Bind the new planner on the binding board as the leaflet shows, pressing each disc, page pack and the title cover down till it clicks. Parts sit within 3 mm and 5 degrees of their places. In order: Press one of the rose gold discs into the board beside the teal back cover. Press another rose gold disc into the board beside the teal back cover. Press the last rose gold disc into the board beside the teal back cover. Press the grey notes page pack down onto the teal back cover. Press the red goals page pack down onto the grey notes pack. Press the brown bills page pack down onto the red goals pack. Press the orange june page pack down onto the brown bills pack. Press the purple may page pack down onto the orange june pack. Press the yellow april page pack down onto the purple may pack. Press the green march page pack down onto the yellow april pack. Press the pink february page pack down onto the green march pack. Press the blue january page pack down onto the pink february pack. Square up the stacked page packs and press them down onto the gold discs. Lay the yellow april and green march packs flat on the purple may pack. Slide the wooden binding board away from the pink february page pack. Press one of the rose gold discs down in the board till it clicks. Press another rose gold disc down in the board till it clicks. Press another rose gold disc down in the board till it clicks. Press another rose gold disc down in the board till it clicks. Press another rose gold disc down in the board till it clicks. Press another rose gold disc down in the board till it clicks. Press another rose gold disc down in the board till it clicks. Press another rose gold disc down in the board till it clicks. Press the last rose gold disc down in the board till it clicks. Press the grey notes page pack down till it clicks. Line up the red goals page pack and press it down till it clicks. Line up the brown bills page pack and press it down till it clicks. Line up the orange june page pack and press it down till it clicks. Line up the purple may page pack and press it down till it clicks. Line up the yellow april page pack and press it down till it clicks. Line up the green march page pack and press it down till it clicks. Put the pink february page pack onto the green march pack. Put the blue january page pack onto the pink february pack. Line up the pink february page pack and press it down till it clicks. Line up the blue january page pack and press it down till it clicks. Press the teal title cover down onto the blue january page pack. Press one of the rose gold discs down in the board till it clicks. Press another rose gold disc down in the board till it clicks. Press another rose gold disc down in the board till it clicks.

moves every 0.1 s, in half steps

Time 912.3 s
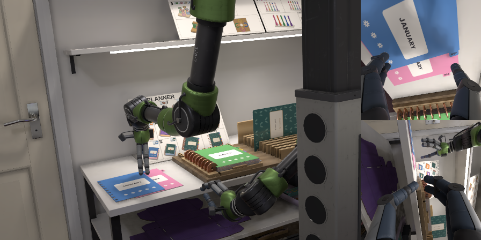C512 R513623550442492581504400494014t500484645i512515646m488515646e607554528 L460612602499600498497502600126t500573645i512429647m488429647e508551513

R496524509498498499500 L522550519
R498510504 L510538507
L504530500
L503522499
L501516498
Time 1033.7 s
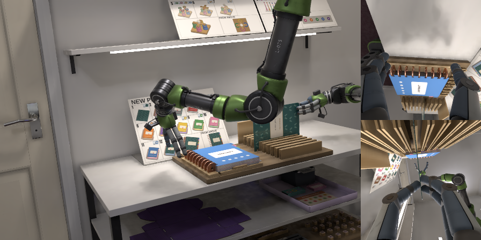C512 R623585672413521455546499411000t500491646i512507648m488507647e682554597 L488597602519598507463500593126t500573646i512429647m488429646e561553544

R501496498t500520488i500483490m500484491
R501484498t500528481i500476486m500478487
R501468498t500526482i500477487
R503440499t500526483m500478488
R501412498
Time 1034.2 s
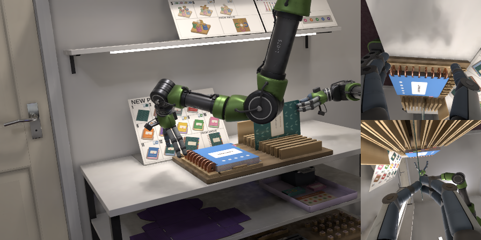C512 R623581672413521455546499411000t500494644i512505646m488505646e682555596 L488598602519598507463500593126t500573646i512429647m488429646e561553544

R499388497
R494374495
R484368491
R475366486
R461368480
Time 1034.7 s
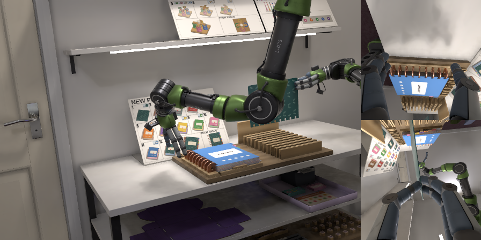C512 R620555671413521455546499411000t500494644i512505646m488506646e682555595 L488597602519598507463500593126t500573646i512429647m488429646e561553544

R451376473498500504500
R449408459491504514500
R454442448482512525500
R458470434475516535500
R458480428474520538500
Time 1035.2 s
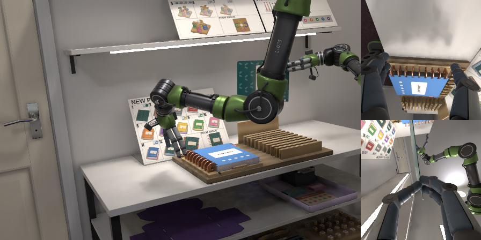C512 R610537663410508458542496409000t500494644i512505646m488506646e681556588 L488598602519598507463500593126t500573646i512429647m488429646e561553544

R458486423474520538500
R456492423473522536500
R455496422470522532500
R451500420467524529500
R450504418466526526500
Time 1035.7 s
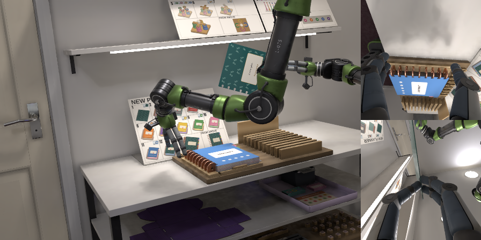C512 R599534647406478475529486405000t500494644i512505646m488506646e689554565 L488598602519598507463500593126t500573646i512429647m488429646e561553544

R450510418465526524500t500525484i500477487m500477487
R454514424467522518500
R460516433471520515500
R461520440473518512500
R457526436470520513500
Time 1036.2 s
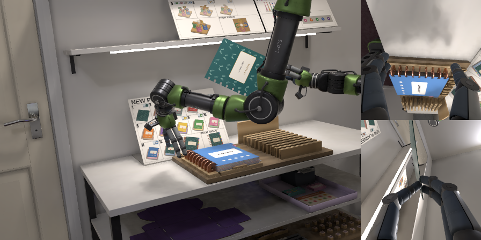C512 R589536631408461497517467407000t500494644i512505646m488506646e707550559 L488598602519598507463500593126t500573646i512429647m488429646e561553544

R447532425467520514500
R442538416466522517500
R441546413464524516500
R445554419460524515500
R447562425458524514500
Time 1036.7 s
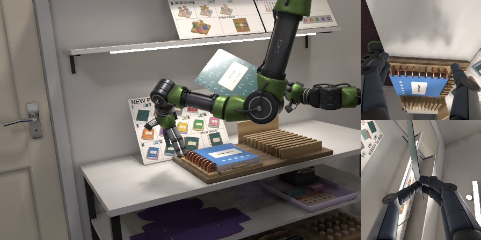C512 R577545616414454523507445417000t500494644i512505646m488506646e711551578 L488597602519598507463500593126t500573646i512429647m488429646e561553544

R450570435459524512500
R453578445461526508500
R458584457461526504500
R460590466460528501500
R465596475460528501500
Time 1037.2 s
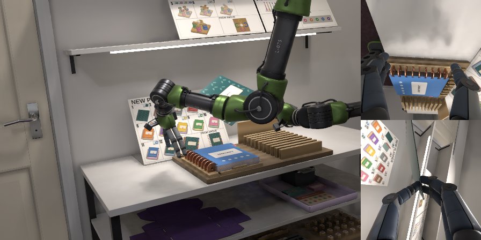C512 R567562606424460552497423437000t500494644i512505646m488506646e691555583 L488598602519598507463500593126t500573646i512429647m488429646e561553544

R468600483460528501500
R473604483460528501500
R478604481459526503500
R486594483470520504500
R496580489
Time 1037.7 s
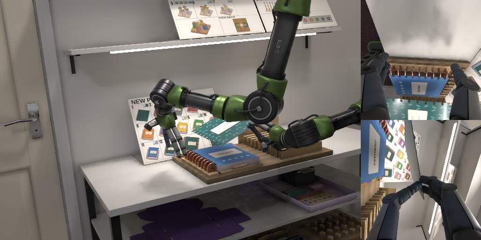C512 R561585602438477575489408463000t500494644i512505646m488506646e672555578 L488598602519598507463500593126t500573646i512429647m488429646e561553544

R502558496
R504538502
R502520501
Rt500524485i500476487m500476486
hold
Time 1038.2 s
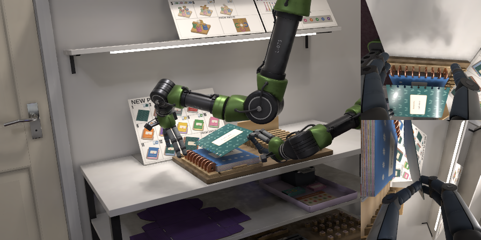C512 R561594602439479576489407465000t500494644i512505646m488506646e668555577 L488598602519598507463500593126t500573646i512429647m488429646e561553544

hold
R503516499498498504500
R502534501498498510500
R502540501497498512500
R500534500498500510500
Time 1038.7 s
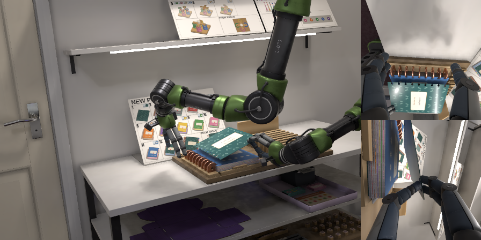C512 R560598602439477576493406466000t500494644i512505646m488506646e666554576 L488598602519598507463500593126t500573646i512429647m488429646e561553544

R501524498497500505500
R501520498498500504500
R503512499
hold
hold
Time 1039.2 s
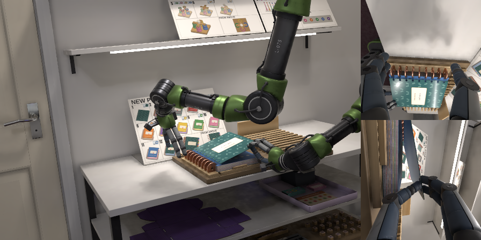C512 R560602602440476576495406467000t500494644i512505646m488506646e663554575 L488598602519598507463500593126t500573646i512429647m488429646e561553544

hold
R499498497 L523496508501500498500
R494498495502498501500 L544494518502498496500
R490498493 L563492527
R490498493 L567490526502498496500
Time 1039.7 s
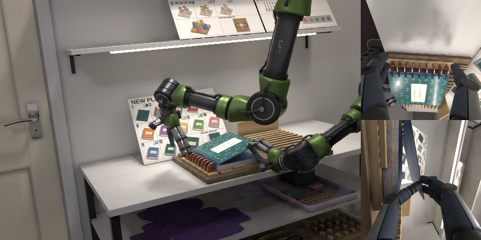C512 R559602602439476576495406467000t500494644i512505646m488506646e662553575 L493597604520598508463500593126t500573646i512429647m488429646e564553543

R489498495 L567488526503498495500
R491500496 L567490526
R493500497500502500500 L566490528503500495500
R499502497496502498500 L566492528503500495500
R503502499492504494500 L566500528
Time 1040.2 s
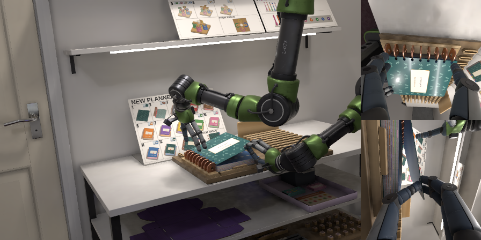C512 R557602601440476576495406467000t500494644i512505646m488506646e659553574 L507595611523597509462500593126t500573646i512429647m488429646e571555541

R503502499486504491500 L565510526
R503502499484504491500t500523486i500476486m500476485 L558518522
R503504499484504492500 L548522520
R503504499483504494500 L532524512
R503504499482504496500 L519528507
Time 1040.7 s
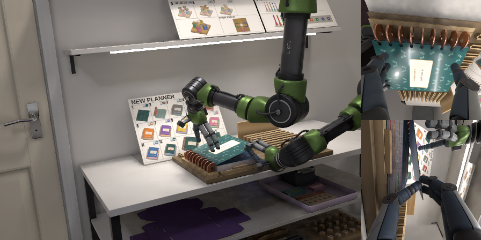C512 R557604601441488580489403478000t500494644i512505646m488505646e661553575 L518599615524597510462500592126t500573646i512429647m488429646e577555538

R504504500482504496500 L510528502
R504504500482504496500 L504530500
L503528499
L501526498
L501522498
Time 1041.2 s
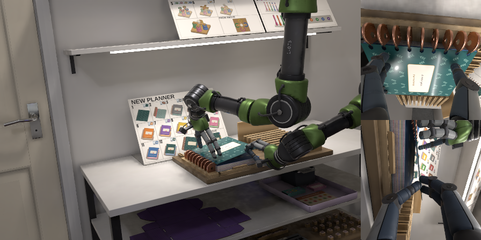C512 R557605601443498582486402488000t500493644i512505646m488505645e663554575 L519605616525596510462500592126t500573646i512429647m488429646e578556537

L501518498
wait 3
Rt500513494i500488494m500488494
Rt500501500i500499500m500499500
Rt500499500i500501500m500501500 Lt500500499i500502500
Rt500498500i500503500m500503500 Li500502501
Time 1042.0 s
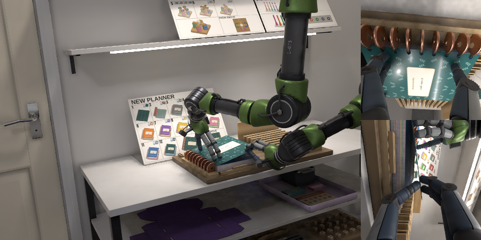C512 R558605601443498582486402488000t500491645i512506647m488506646e663554575 L519607616524596510462500592126t500573646i512428646m488429646e578556538

Rt500498499i500503499m500503499
Rt500498499
Ri500502500m500502500
hold
Lt500500501
Li500503501
R503500495 Lt500499501
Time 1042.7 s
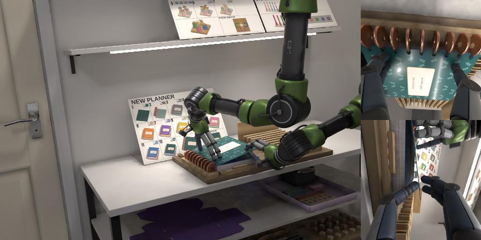C512 R558605601443499582486402488004t500488644i512509646m488509645e663554575 L519607616525596509462501592126t500573645i512428646m488429646e577556538

R506504487 L503504499
R508506482 L503504499500500500500
R508508482
R509508486 L503504497497500501500
R507510490t500502500 Li500504501
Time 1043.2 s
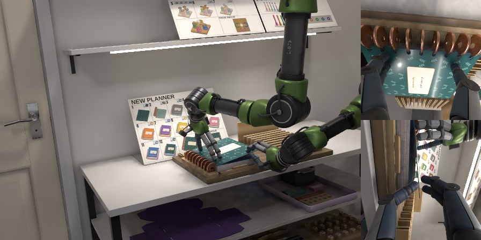C512 R559606598443498582486402488005t500487644i512509646m488509645e662554575 L519608616524597509462501592126t500572646i512428646m488429646e577556538

R506510492
R503510493 Lt500499500
R503508495 L503502499
R502508496 L503502499498500499500
R503506497 L503502499
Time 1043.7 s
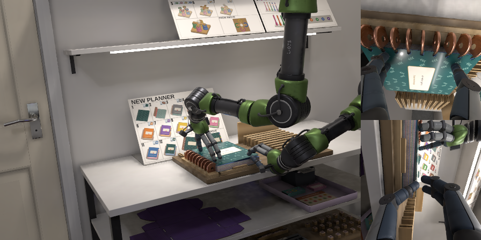C512 R559609597443498582486402488003t500488644i512509646m488509645e662553574 L519608616524597508462502592126t500573645i512429646m488429646e577556538

R503506497
R504504495 L503500499
R507502490 L503494499i500503502
R513498477t500499500 L503488499
R519490463t500499500i500503500m500502500 L503482499
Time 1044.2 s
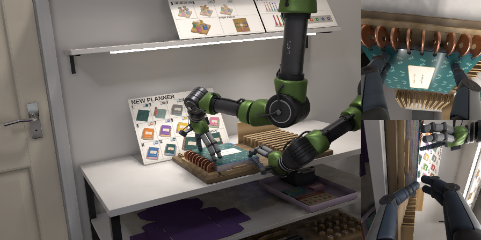C512 R560610595443498582486402488003t500489644i512509646m488509645e661553573 L519608615525597507462503592126t500572645i512430648m488429646e577556538

R518486460t500499501m500502501 L503482499i500499499
R515488472t500499501i500503501m500503501
Rt500499501 L503494499i500497499
hold
Rt500499500
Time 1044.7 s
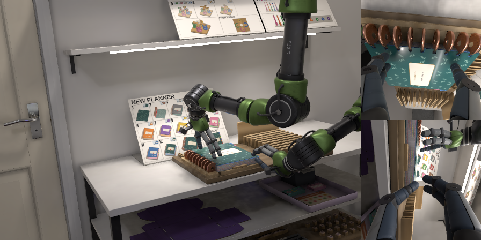C512 R562608590443499582486402488008t500487645i512512647m488512646e663553573 L519605615525597508462503592126t500572645i512428647m488429646e577556538

hold
L514498504500504500500
L535496514500508500500
L559496525500510500500
L575498532500512500500
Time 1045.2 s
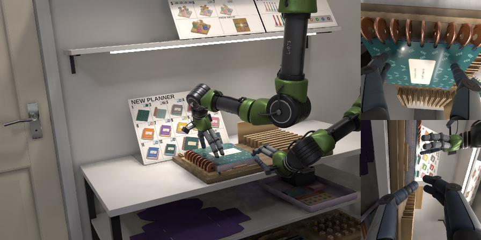C512 R562608590443498582486402488009t500486645i512512647m488512646e663553573 L523605617525597507465503594126t500572645i512428647m488429646e578556538

L573502529502510501500
L558508522
L537512515
L519514507
L508514502
